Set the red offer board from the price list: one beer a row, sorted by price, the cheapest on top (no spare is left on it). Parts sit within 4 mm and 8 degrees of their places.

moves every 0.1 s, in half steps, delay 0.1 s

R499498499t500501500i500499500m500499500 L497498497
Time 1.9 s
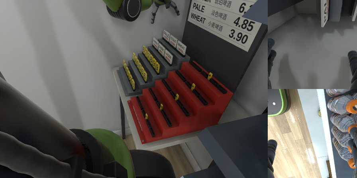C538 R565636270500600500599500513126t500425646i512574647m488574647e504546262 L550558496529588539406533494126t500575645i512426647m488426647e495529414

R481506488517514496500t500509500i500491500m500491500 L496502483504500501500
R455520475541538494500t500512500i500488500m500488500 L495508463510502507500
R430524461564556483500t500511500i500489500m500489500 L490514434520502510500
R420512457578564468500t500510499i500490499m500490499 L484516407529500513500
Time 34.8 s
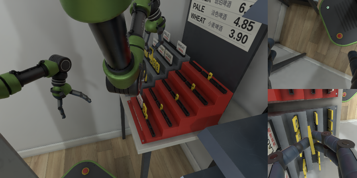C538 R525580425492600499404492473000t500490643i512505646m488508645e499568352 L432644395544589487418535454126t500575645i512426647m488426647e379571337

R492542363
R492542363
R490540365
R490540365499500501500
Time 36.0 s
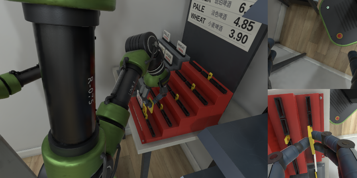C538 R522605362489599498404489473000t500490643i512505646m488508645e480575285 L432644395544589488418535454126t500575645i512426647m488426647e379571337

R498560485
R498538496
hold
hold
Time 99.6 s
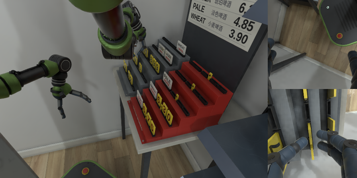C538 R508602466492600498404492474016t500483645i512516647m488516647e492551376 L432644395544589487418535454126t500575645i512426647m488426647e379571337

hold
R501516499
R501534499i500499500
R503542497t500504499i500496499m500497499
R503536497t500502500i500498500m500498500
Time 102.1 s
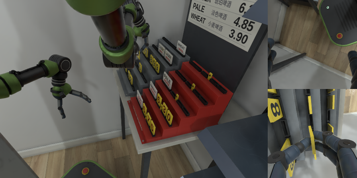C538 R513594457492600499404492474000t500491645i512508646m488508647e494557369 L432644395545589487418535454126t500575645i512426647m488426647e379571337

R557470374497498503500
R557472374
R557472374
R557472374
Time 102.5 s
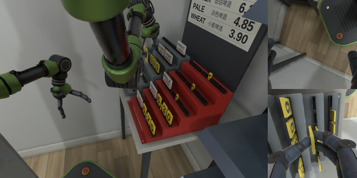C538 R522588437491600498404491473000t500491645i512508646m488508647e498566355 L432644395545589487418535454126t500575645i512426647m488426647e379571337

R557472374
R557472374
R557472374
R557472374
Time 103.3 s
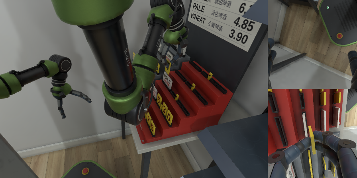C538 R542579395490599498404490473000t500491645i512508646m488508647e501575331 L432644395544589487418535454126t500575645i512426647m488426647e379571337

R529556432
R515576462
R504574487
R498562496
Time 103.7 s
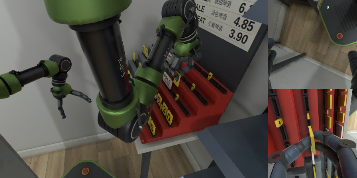C538 R549586382489599497404489473000t500491645i512508646m488508647e498578320 L432644395544589487418535454126t500575645i512426647m488426647e379571337

R499536499
hold
R499504499
hold
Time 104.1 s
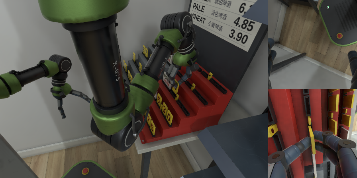C538 R549594382490599497404489473000t500491645i512508646m488508647e495578316 L432644395544589487418535454126t500575645i512426647m488426647e379571337

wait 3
Rt500513494m500487494
R499498501
hold
hold
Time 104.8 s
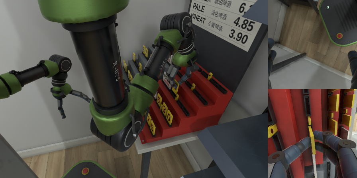C538 R549594382490599497404489473000t500491645i512508646m488508646e495578316 L432644395544589487418535454126t500575645i512426647m488426647e379571337

R499500499
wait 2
R500502497
R500506497499502501500
R500510497
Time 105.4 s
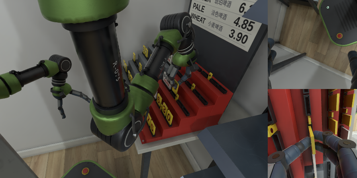C538 R549594382490599497404489473000t500491645i512508646m488508646e495578316 L432644395544589487418535454126t500575645i512426647m488426647e379571337

R499512499
R499514499
R499514499
R499514499
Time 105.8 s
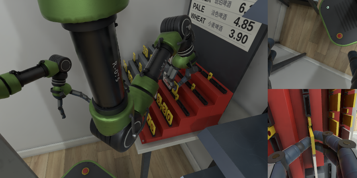C538 R549597382489599496404488474000t500491645i512508646m488508646e495578316 L432644395544589487418535454126t500575645i512426647m488426647e379571337

R499512499
R499510499
hold
hold
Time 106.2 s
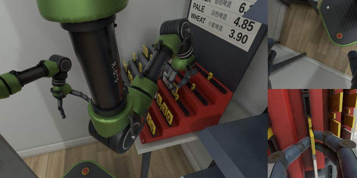C538 R548599382489599496404488474000t500491645i512508646m488508646e494578315 L432644395544589487418535454126t500575645i512426647m488426647e379571337

hold
Rt500512495
Rt500506498i500494498m500494498
Rt500500499i500501500m500501500
Rt500499500i500502500m500502500
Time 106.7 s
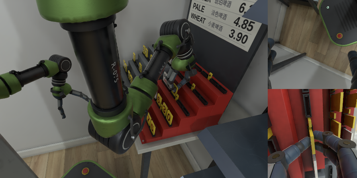C538 R548599382489599496404488474000t500490645i512508647m488508647e494578315 L432644395544589487418535454126t500575645i512426647m488426647e379571337

Rt500498500i500503500m500503500
Rt500497500i500504500m500503500
Rt500497500i500503500m500503500
Rm500503500
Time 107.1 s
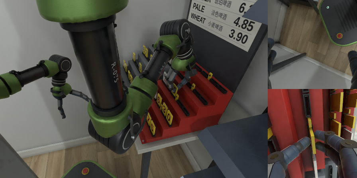C538 R548599382489599496404488474006t500488645i512512647m488511647e494578315 L432644395544589487418535454126t500575645i512426647m488426647e379571337

Rm500501500
R499486499t500497500i500503500m500503500
R499464499
R494450522t500497500
R484448556
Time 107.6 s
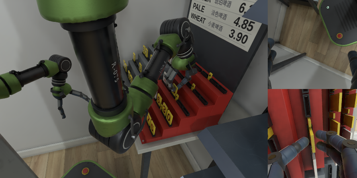C538 R548597382489599496404488474013t500484645i512514647m488514647e495578315 L432644395544589487418535454126t500575645i512426647m488426647e379571337

R473462592i500501500m500501500
R466478618
R461490632501500499500
R460494636
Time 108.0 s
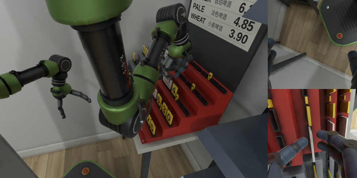C538 R545590394489599496404488474015t500483645i512516647m488516647e499577326 L432644395544589488418535454126t500575645i512426647m488426647e379571337

R459494638503500497500
R460494636
R460494636
R460496636503500497500
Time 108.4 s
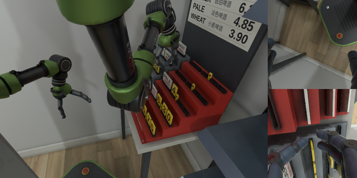C538 R538590418490599496404490474016t500483645i512516647m488516647e502572342 L432644395544589487418535454126t500575645i512426647m488426647e379571337

R462496628
R466496615
R473502592
R482512565
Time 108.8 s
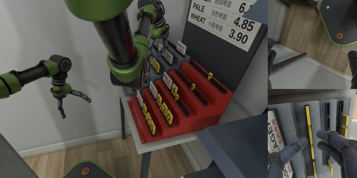C538 R532589440492600497404491474016t500483645i512516647m488516647e502564358 L432644395544589487418535454126t500575645i512426647m488426647e379571337

R489516536
hold
hold
hold
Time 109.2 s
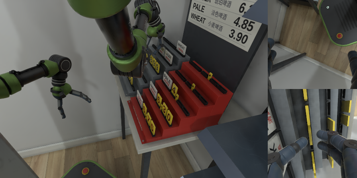C538 R529591449492600497404491474016t500483645i512516647m488516647e501560364 L432644395544589487418535454126t500575645i512426647m488426647e379571337

hold
hold
hold
R501498499
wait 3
R500516497
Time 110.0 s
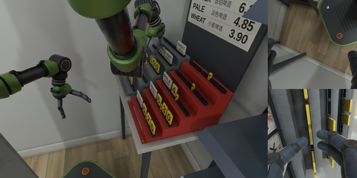C538 R530591449492600498404491474016t500483645i512516647m488516647e501560364 L432644395544589487418535454126t500575645i512426647m488426647e379571337

R500534497501498499500t500502500i500498500m500498500
R501544496t500503499i500497499m500496499
R503538497t500502500i500498500m500498500
R503524497500500500500t500504499i500496499m500496499
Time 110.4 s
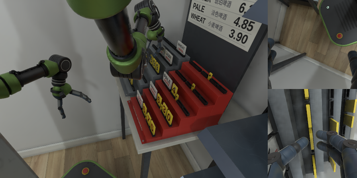C538 R530597449492600498404492473012t500485645i512514646m488514647e501561363 L432644395544589487418535454126t500575645i512426647m488426647e379571337

Rt500500501i500500501m500501500
Ri500501500m500501500
Rt500502501i500497500m500497500
Rt500504500i500495500
Rt500505500m500495500
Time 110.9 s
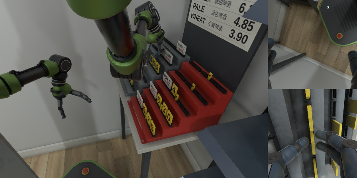C538 R530599449492600498404492473010t500486646i512513647m488513646e501561363 L432644395544589487418535454126t500575645i512426647m488426647e379571337

Rt500505500i500495500m500495500
Rt500503500i500495500m500495500
Rt500503499i500498499m500498499
Rt500508496i500494497m500495497
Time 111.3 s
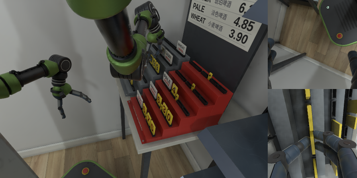C538 R530599449492600498404492473002t500490646i512509647m488509647e501561363 L432644395544589487418535454126t500575645i512426647m488426647e379571337

Rt500514493i500490495m500491495
R500496497t500515492i500489495m500489495
R500478497i500488495
R499456499
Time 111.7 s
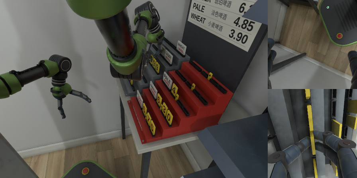C538 R530599449492600498404492473000t500491645i512508647m488508646e501561363 L432644395544589487418535454126t500575645i512426647m488426647e379571337

R500424500t500513494
R501402493
R507394471
R514402443
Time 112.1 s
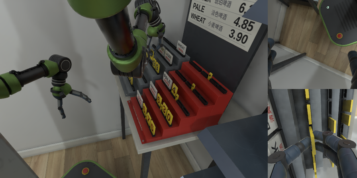C538 R530589449492600498404492473000t500492645i512508647m488508646e501559365 L432644395544589487418535454126t500575645i512426647m488426647e379571337

R524430411
R530458387499500501500
R533482374
R535492369
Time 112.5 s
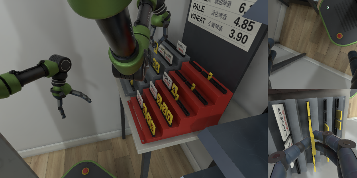C538 R533575437492600498404492473000t500492645i512508647m488508646e503562361 L432644395544589487418535454126t500575645i512426647m488426647e379571337

R536496368499500501500
R534496367497500503500
R534496367
R533496368
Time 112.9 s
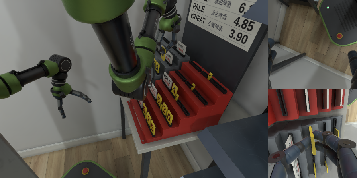C538 R540574413491600498404491473000t500492645i512508647m488508646e504571344 L432644395544589487418535454126t500575645i512426647m488426647e379571337

R535498369
R535500369499500501500
R533506371
R532518372
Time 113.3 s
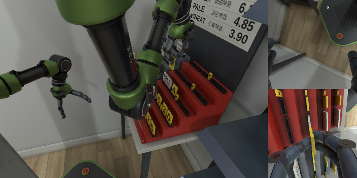C538 R546574391490599498404490473000t500492645i512508647m488508646e503575330 L432644395544589487418535454126t500575645i512426647m488426647e379571337

R528540383
R525562398
R516578426499500501500
R512582451
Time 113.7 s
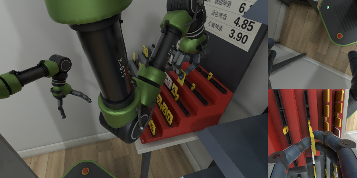C538 R551581372490599498404489473000t500492645i512508647m488508646e496578316 L432644395544589487418535454126t500575645i512426647m488426647e379571337

R506572476
R502556489
R498534496
hold
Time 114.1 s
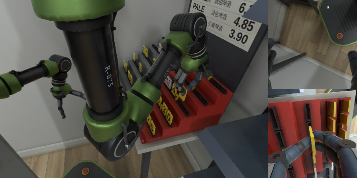C538 R553592368489599497404488473000t500492645i512508647m488508646e492579310 L432644395544589487418535454126t500575645i512426647m488426647e379571337

R499504499
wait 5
R497500500
hold
hold
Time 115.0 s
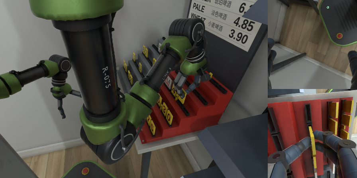C538 R552594368489599497404489473000t500492645i512508647m488508646e491579309 L432644395544589487418535454126t500575645i512426647m488426647e379571337

Ri500487494m500488495
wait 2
R500500497499500499500
R501506499497502497500
R501510499
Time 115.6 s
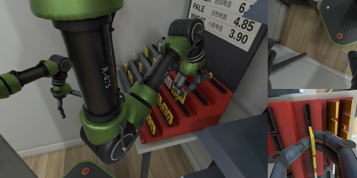C538 R552594368489599497404489474000t500492645i512508646m488508646e491579309 L432644395544589487418535454126t500575645i512426647m488426647e379571337

R500514497
R499514499
R499514499
R499512499
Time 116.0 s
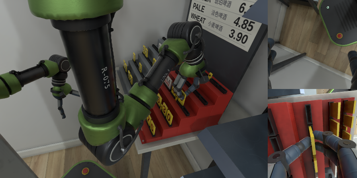C538 R553597368490599496404489474000t500492645i512508646m488508646e490579309 L432644395544589487418535454126t500575645i512426647m488426647e379571337

R499512499
R499512499
hold
hold
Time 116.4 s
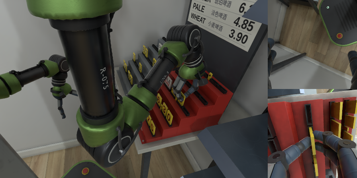C538 R552599368490599496404489474000t500491645i512508646m488508646e489579308 L432644395544589487418535454126t500575645i512426647m488426647e379571337

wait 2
Rt500506497i500493497m500494497
Rt500501500i500499500m500499500
Rt500499500i500502500m500502500
Rt500498500i500503500m500503500
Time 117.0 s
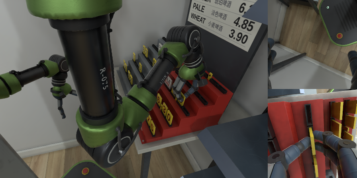C538 R552599368490599496404489474001t500490645i512508647m488509646e489579307 L432644395544589487418535454126t500575645i512426647m488426647e379571337

Rt500497500i500504500m500504500
Rt500497500
Ri500503500m500502500
Rt500498500
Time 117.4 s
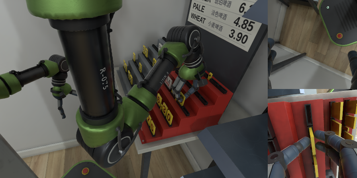C538 R552599368490599496404489474007t500488645i512512647m488512646e489579307 L432644395544589487418535454126t500575645i512426647m488426647e379571337

R500488500t500496500i500503500m500503500
R500468500
R492446515
R481430539
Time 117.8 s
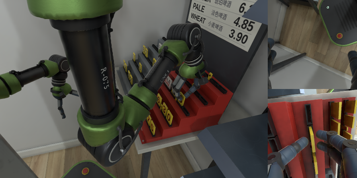C538 R552597368490599496404489474014t500484645i512515647m488515646e490579308 L432644395544589487418535454126t500575645i512426647m488426647e379571337

R464438570
R451464596
R443492613500500500500
R439508621
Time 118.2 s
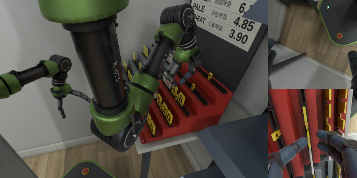C538 R547588380491599496404490474015t500483645i512516647m488516646e495578316 L432644395544589488418535454126t500575645i512426647m488426647e379571337

R438514622
R438516622503500500500
R438518622
R438518622
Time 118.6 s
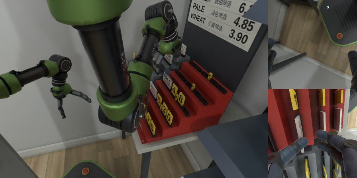C538 R537590400491599496404490474015t500483645i512516647m488516646e498577327 L432644395544589487418535454126t500575645i512426647m488426647e379571337

R438516622
R438516622504500498500
R438516622
R438516619
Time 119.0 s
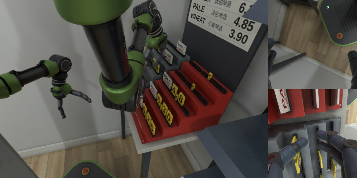C538 R526594421491600496404491474015t500483645i512516647m488516646e498573340 L432644395544589487418535454126t500575645i512426647m488426647e379571337

R442518612
R448522599503498500500
R461528576
R475534548
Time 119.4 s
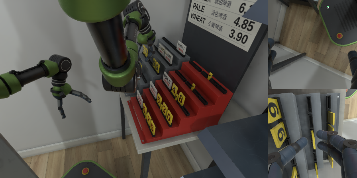C538 R517597440492600497404491474015t500483645i512516647m488516646e495567354 L432644395544589487418535454126t500575645i512426647m488426647e379571337

R487530523
R496520507
hold
hold
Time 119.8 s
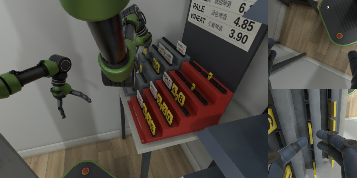C538 R514602445492600497404492474015t500483645i512516647m488516646e494565358 L432644395544589487418535454126t500575645i512426647m488426647e379571337

R500500497
hold
R500502497
R500516497
R500534497i500499500
R500542497t500504499i500496499m500497499
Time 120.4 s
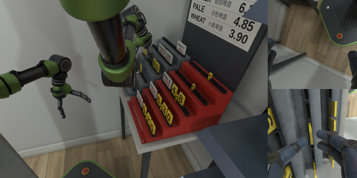C538 R514603445492600498404492473015t500483645i512516647m488516646e494565357 L432644395544589487418535454126t500575645i512426647m488426647e379571337

R501538499t500502500i500498500m500498500
R503522497t500505498i500496498m500496499
Rt500500501i500501500m500500501
hold
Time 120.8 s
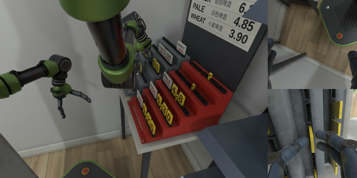C538 R514609445492600498404492473009t500486644i512512646m488513646e494566356 L432644395544589487418535454126t500575645i512426647m488426647e379571337

Rt500501501i500498501m500497501
Rt500504500i500496500m500495500
Rt500505500i500495500m500494500
Rt500505500i500495500m500494500
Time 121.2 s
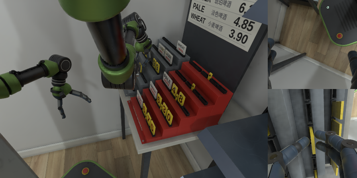C538 R515609445492600498404492474005t500488645i512511646m488511647e494566356 L432644395544589487418535454126t500575645i512426647m488426647e379571337

Rt500505500i500495500m500494500
Rt500503499i500498499m500497499
Rt500508496i500495497m500494496
Rt500513493i500491495m500490494
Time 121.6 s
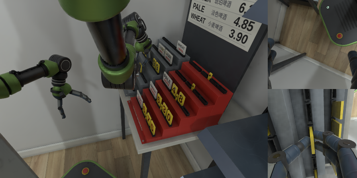C538 R515609445492600498404492474001t500490646i512509647m488508648e494566356 L432644395544589487418535454126t500575645i512426647m488426647e379571337

R499496499t500515492i500489495m500488494
R499480499
R501458496i500489495
R508436483t500513494
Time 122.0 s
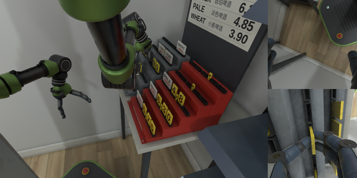C538 R514609445492600498404492474000t500492645i512509646m488508646e494566356 L432644395544589487418535454126t500575645i512426647m488426647e379571337

R517424464
R531430433
R542444406
R550456389
